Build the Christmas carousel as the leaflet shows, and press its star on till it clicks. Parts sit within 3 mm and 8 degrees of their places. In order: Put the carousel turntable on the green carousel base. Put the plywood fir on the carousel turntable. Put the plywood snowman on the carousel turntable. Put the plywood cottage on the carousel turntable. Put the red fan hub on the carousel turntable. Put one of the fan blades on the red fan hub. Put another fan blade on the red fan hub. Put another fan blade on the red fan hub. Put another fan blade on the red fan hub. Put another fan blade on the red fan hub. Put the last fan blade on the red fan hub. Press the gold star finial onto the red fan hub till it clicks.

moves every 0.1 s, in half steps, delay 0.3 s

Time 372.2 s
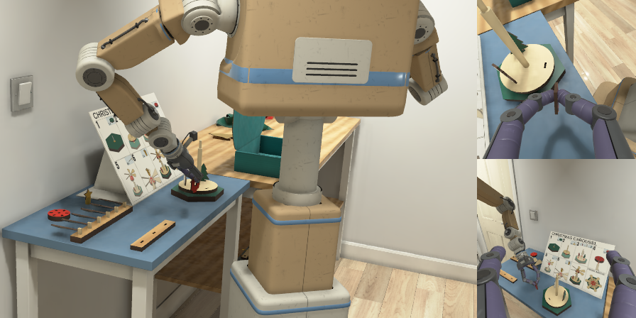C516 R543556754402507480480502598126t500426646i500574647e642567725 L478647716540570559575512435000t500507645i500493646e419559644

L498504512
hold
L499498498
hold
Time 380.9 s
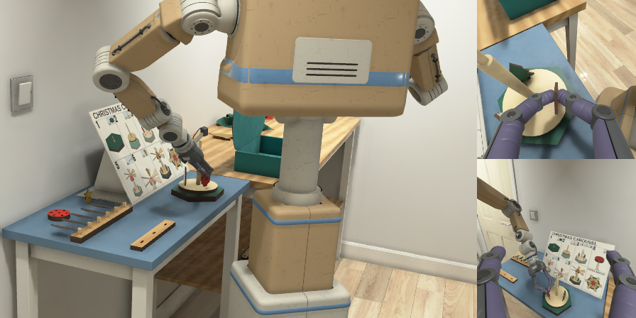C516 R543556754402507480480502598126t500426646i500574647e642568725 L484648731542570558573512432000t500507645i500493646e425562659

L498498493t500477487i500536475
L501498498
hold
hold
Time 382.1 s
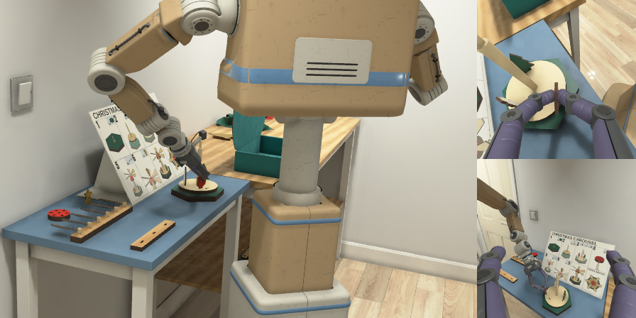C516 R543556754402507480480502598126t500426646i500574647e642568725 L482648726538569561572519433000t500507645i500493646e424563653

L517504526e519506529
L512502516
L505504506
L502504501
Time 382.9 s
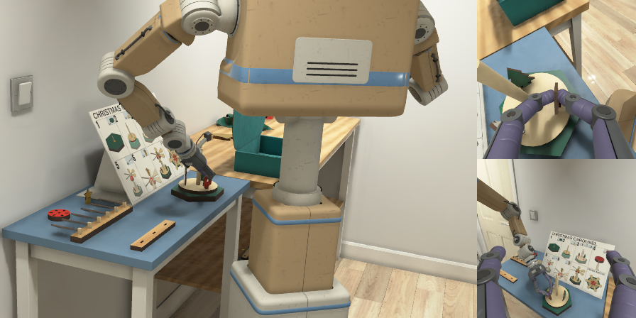C516 R543556753402507480480502598126t500426646i500574647e642567725 L486650734540567563572519433000t500507645i500493646e428566659

hold
hold
hold
L497500495
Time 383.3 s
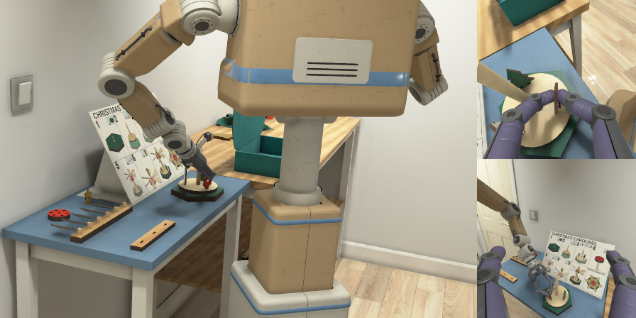C516 R543556754402507480480502598126t500426646i500574647e642567725 L486650734540566563572519433000t500507645i500493646e429566659

L497494495
L499496496
L503498497
L504500495
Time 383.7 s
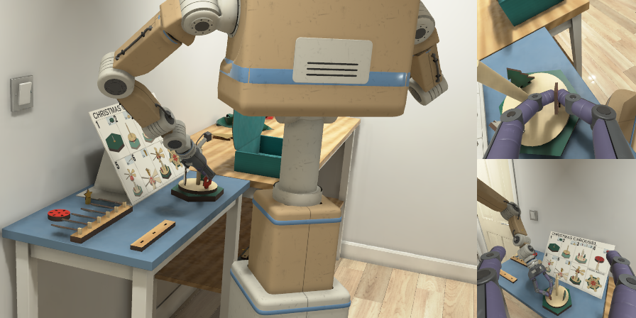C516 R543556754402507480480502598126t500426646i500574647e642567725 L486650734540567563572519433000t500507645i500493646e428566659

L504498495
L504498495
L501498496499500498500
L498498499493500494500
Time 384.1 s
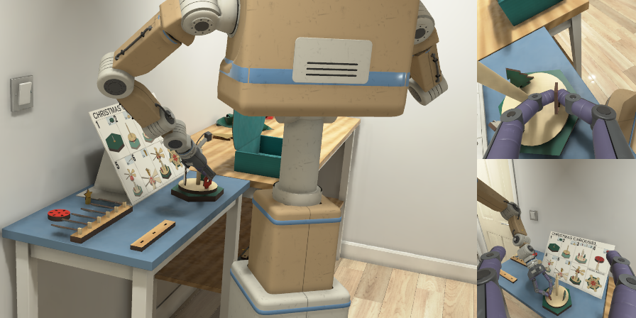C516 R543556754402507480480502598126t500426646i500574647e642567725 L486650733540567563572519433000t500507645i500493646e428566659

L495498503489500488500
L495498503487500488500
L495498503488500490500
L495498503492500491500
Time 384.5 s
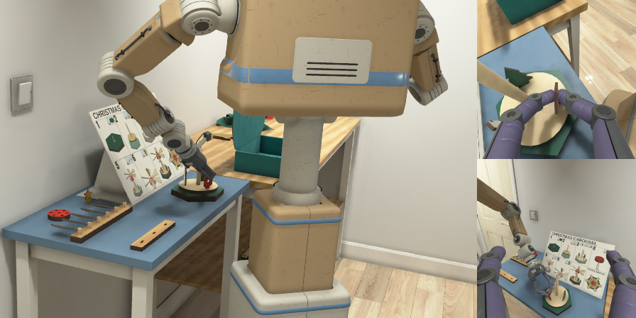C516 R543556754402507480480502598126t500426646i500574647e642567725 L486650733542568560573515433000t500507645i500493646e428566659

L495500503495500494500
hold
hold
hold
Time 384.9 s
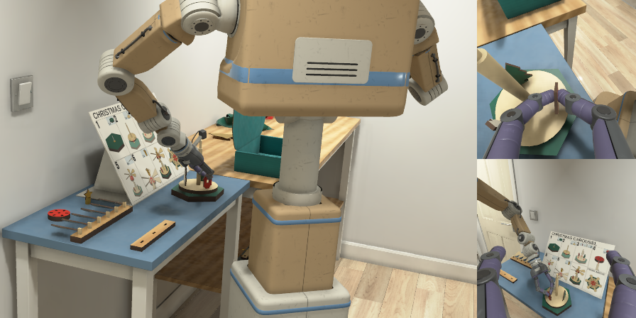C516 R543556754402507480480502598126t500426646i500574647e642567725 L485651734547568556573504432000t500507645i500493646e428564661

L501502498
L501504498
L501502498
L501500498
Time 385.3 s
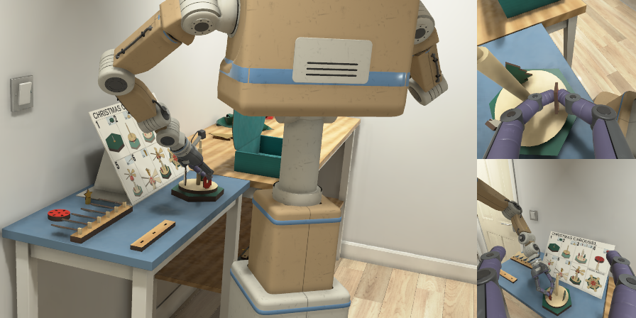C516 R543556754402507480480502598126t500426646i500574647e642567725 L485651734547569555573504432000t500507645i500493646e428564661

hold
hold
hold
Lt500483491i500528483
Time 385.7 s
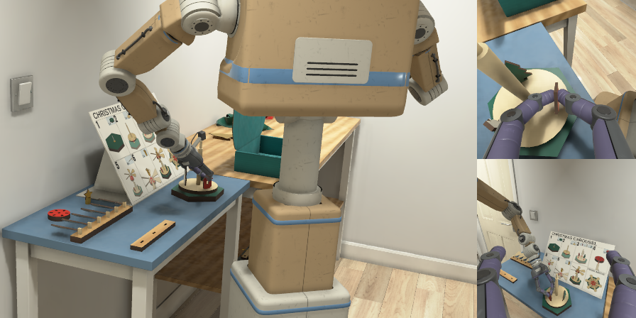C516 R543556754402507480480502598126t500426646i500574647e642567725 L485652734548568555573504432000t500507645i500493646e429565661

Lt500494497i500510495
Lt500501500i500499500
Lt500503500i500497500
Lt500505500i500496500
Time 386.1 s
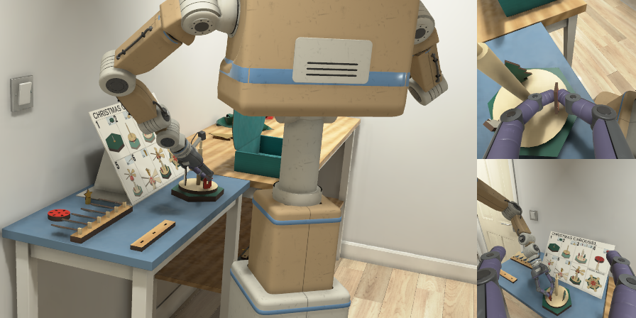C516 R543556754402507480480502598126t500426646i500574647e642567725 L485652734548569555573504432000t500507645i500493646e429565661

Lt500511500i500490500
hold
Lt500505500
hold
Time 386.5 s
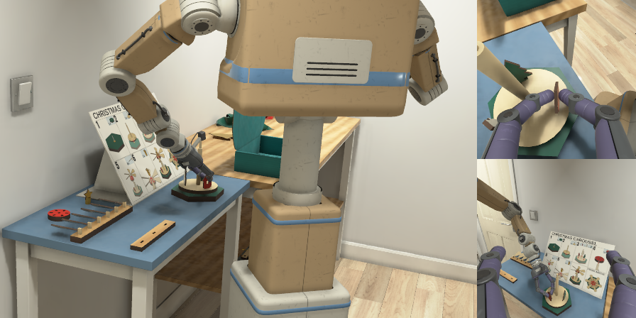C516 R543556754402507480480502598126t500426646i500574647e642567725 L485652734547569555573504432007t500512645i500489646e429565661

hold
L499494496
L491478487
L482462478
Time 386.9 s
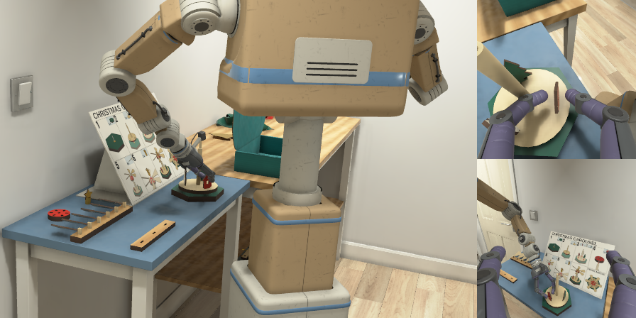C516 R543556754402507480480502598126t500426646i500574647e642567725 L485652734547569555573504432022t500519646i500481646e429565661

L467460465498492499500
L454466457499480498500e461472455
L449480453499470498500
L449496455499466498500
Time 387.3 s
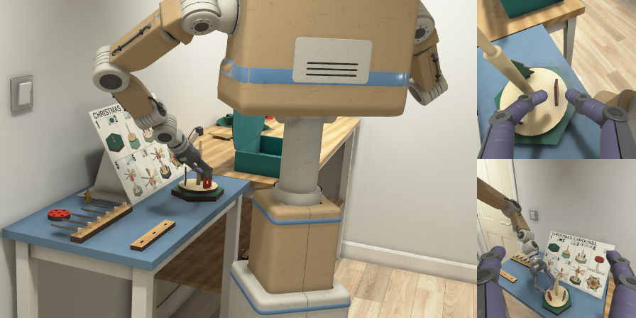C516 R543556754402507480480502598126t500426646i500574647e642567725 L482647731547569555574504433022t500519646i500481646e425562658

L448504457498464499500
L448504457498462499500
L450504458498460499500
L450504458498462499500
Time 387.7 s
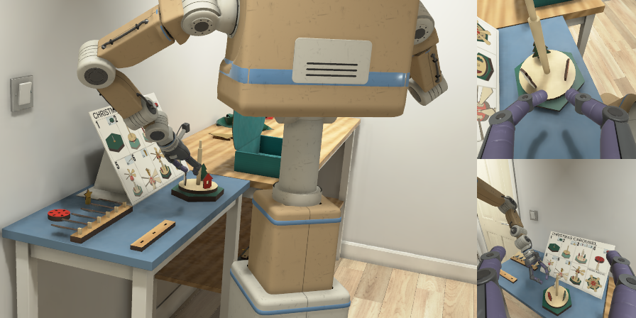C516 R543556753402507480480502598126t500426646i500574647e642568725 L471644722535569563587502450022t500519646i500481646e418558647

L451504456499462498500
L450504458499462498500
L450504458498462499500e501500475
L450504458498462501500e502502480
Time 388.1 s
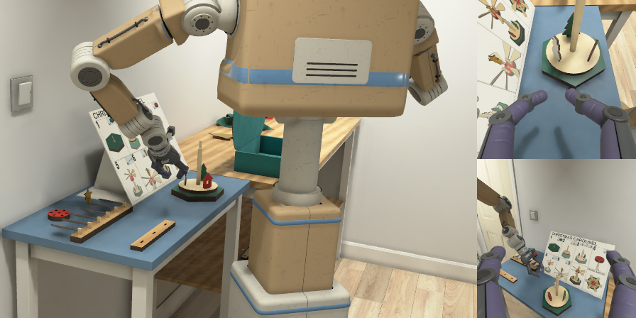C516 R543556753402507480480502598126t500426646i500574647e642568725 L459646713516570569597500477022t500519646i500481646e417558637

L450504458498462499500e504504480
L450504458498462499500
L449504460498462499500
L450504458498460499500
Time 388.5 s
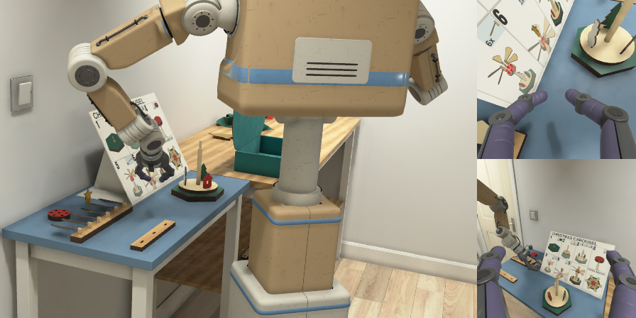C516 R543556754402507480480502598126t500426646i500574647e642567725 L447647704497572570600499505022t500519646i500481646e417558630

L449504460498460499500
L449504460498462501500
L449504460498462501500
L449504460498462499500
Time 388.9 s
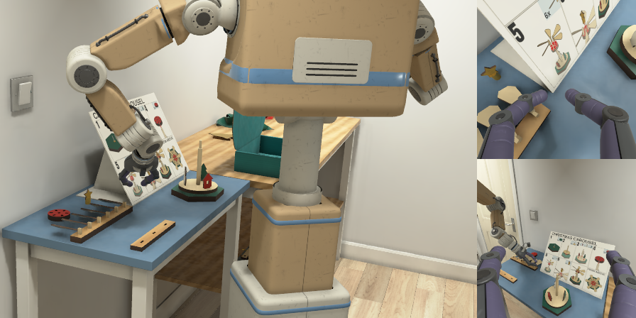C516 R543556753402507480480502598126t500426646i500574647e642567725 L436648696479573565594498533022t500519646i500481646e417559626

L451504460498462499500
L449502460498460499500
L451504460496460499500e512508466
L452504465498462499500e526518443
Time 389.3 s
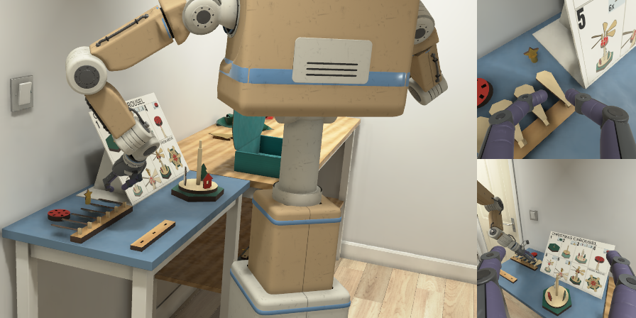C516 R543556753402507480480502598126t500426646i500574647e642567725 L424650687462574555581498558022t500519646i500481646e418559623

L448504459498462499500e537524434
L449502462498464499500e540526443
L447502461498464501500e544528451
L450500466498464501500e543530463
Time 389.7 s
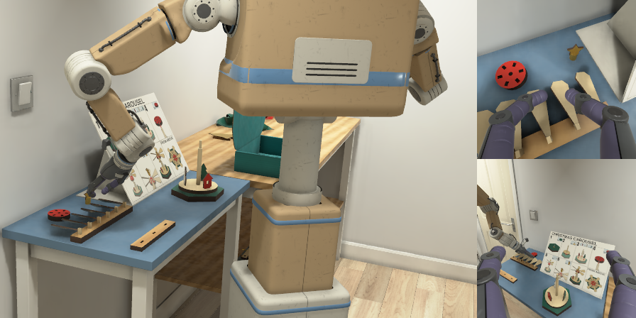C516 R543556753402507480480502598126t500426646i500574647e642567725 L413652679449576541561498579022t500519646i500481646e421560615

L460498473498472499500e534524477
L471498479500480500500e525518487
L485496487499488502500
hold
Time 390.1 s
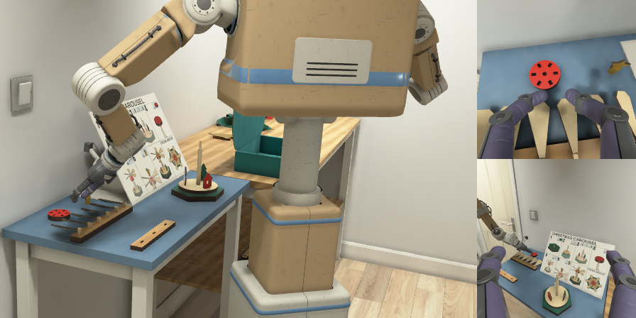C516 R543556753402507480480502598126t500426646i500574647e642567725 L402653670441577524538500592022t500519646i500481646e429566605

L499496502
hold
L500500500t500507500i500493500
L488516505t500519500i500481500e513516504
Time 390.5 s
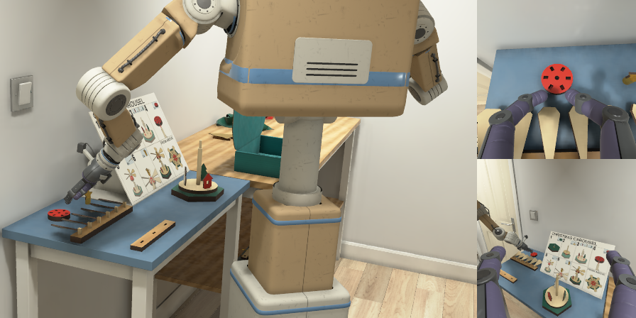C516 R543556753402507480480502598126t500426646i500574647e642567725 L399653668439577520532501595022t500519646i500481646e432568603

L474532509t500527500i500474500e528532511
L466540509502500501500t500520500i500479500e537540515
L466540509e538540520
L470536508e533536522
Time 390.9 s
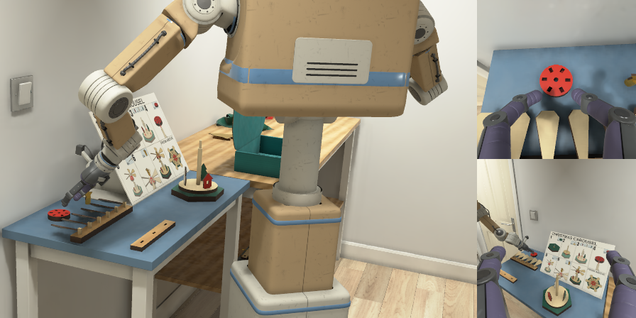C516 R543556753402507480480502598126t500426646i500574647e642567725 L397656669439577520532501595046t500532646i500469647e433569603

L479526506e525528522
L489514503e514514515
Le507504506
hold
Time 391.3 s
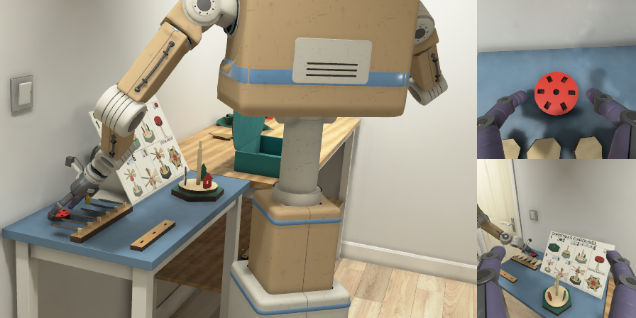C516 R543556753402507480480502598126t500426646i500574647e642567725 L390664671439577520532500595077t500547646i500453647e441578607

hold
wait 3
L502496501
hold
hold
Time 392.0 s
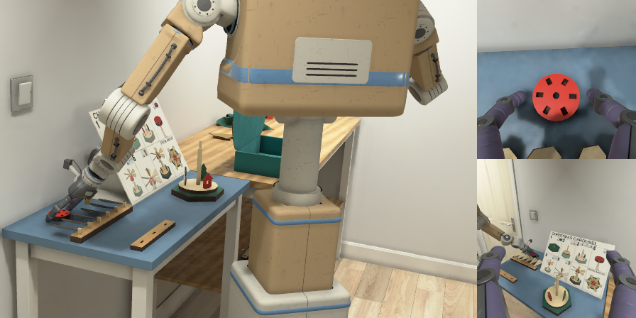C516 R543556753402507480480502598126t500426646i500574647e642567725 L389666672439577520532500595077t500547646i500453646e443580609

L501496498
hold
Lt500494500i500505500
hold
Lt500495500i500505500
Lt500495500i500505500
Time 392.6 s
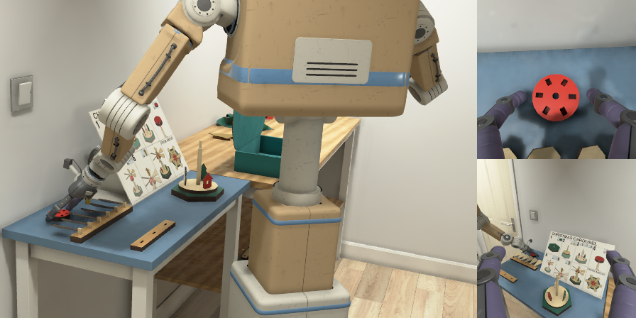C516 R543556753402507480480502598126t500426646i500574647e642567725 L389666672439577520532500595077t500547646i500453646e443580609

Lt500495500i500505500
Lt500495500i500505500
Lt500495500i500505500
Lt500495500i500505500
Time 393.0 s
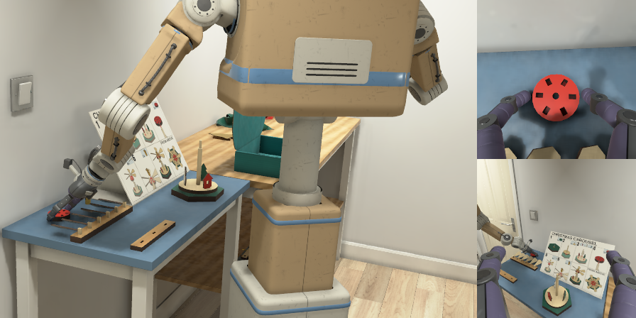C516 R543556753402507480480502598126t500426646i500574647e642567725 L389666672439577520532500595063t500539646i500459646e443580609

Li500508499
Lt500485497i500523495
Lt500475493i500537488
Lt500472491i500540486
L504486501500504500500t500471490i500541485
L510464503500508500500e503492478
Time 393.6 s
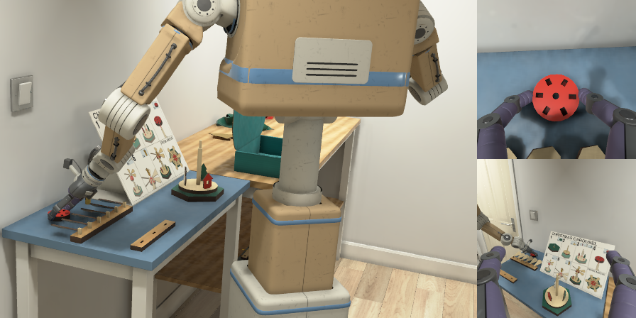C516 R543556753402507480480502598126t500426646i500574647e642567725 L389666672439577520532500595054t500535646i500464646e443580609

L517444507500516500500i500542485e507488462
L526430516500528500500t500472491e508482452
L529424521500536500500e506478452
L531424522500538500500e494468457
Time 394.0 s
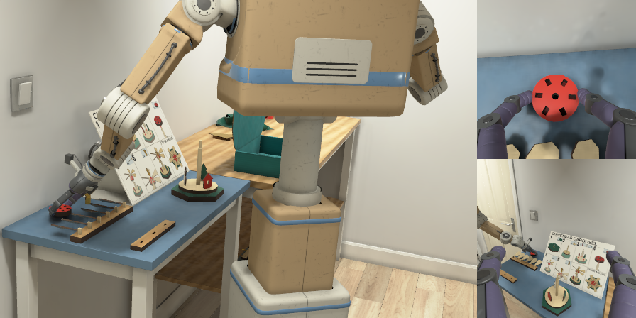C516 R543556754402507480480502598126t500426646i500574647e642567725 L390661672440577523536500593053t500533645i500464646e443578607

L533424522500538500500e488464463
L534424525500540500500e489466467
L534428525502540501500
L536432526502538501500
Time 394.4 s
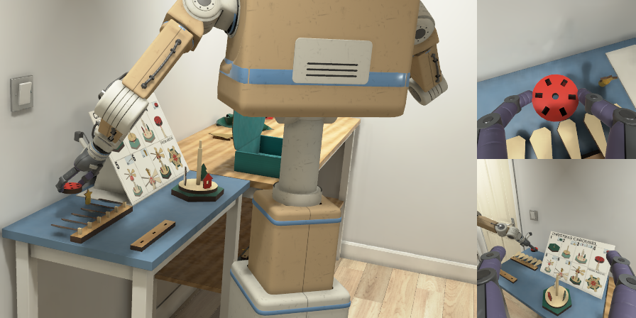C516 R543556753402507480480502598126t500426646i500574647e642568725 L397645677448577537559500581053t500533645i500464646e444573596

L539440529501538498500
L543446532501540498500
L547454533500538500500
L550460536500538500500
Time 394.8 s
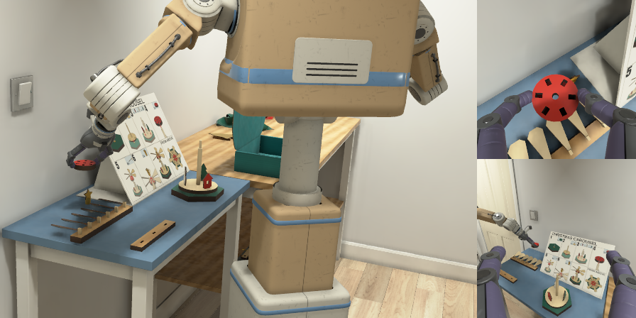C516 R543556753402507480480502598126t500426646i500574647e642567725 L405630684460576551579501561053t500533645i500464646e439565591

L553466539501540498500
L554472541501540498500
L558478545500538500500e460482542
L563486548500538500500
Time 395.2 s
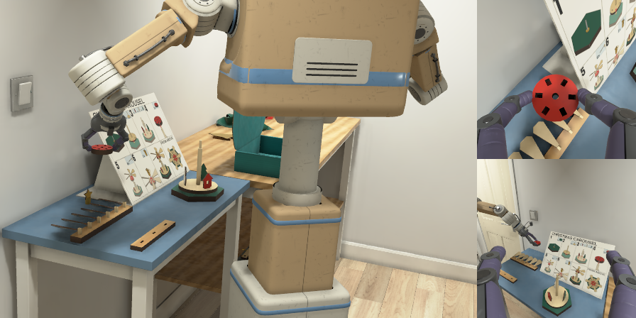C516 R543556753402507480480502598126t500426646i500574647e642567725 L415621691476576560593501536053t500533645i500464646e431558592

L565490549501540498500
L565494549501540498500
L565496549500538500500
L567496549500538500500
